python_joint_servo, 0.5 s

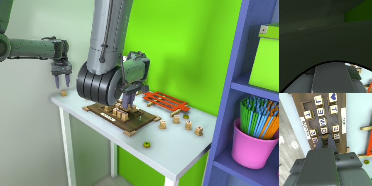R joints -16 -2 -21 102 -26 -82 -41, 296 -18 67, 1 21 -98, 100 -5 0, 19. L joints -31 -6 16 115 21 -77 30, 232 382 63, 6 16 -99, 92 -38 0, 40. Torso joints 621. Base. Camera -340 -586 495, 72 57 -40, 63 -77 4
right.servo_j([-0.272, -0.042, -0.374, 1.773, -0.459, -1.439, -0.712])
right.gripper.move(0.019)
left.servo_j([-0.536, -0.113, 0.281, 2.003, 0.365, -1.336, 0.523])
left.gripper.move(0.040)
torso.move(0.621)
base.move(0.000, 0.000, 0.000)

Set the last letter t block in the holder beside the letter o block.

right.servo_j([-0.259, -0.021, -0.388, 1.728, -0.446, -1.393, -0.704])
right.gripper.move(0.000)
left.servo_j([-0.530, -0.113, 0.278, 1.971, 0.364, -1.307, 0.527])
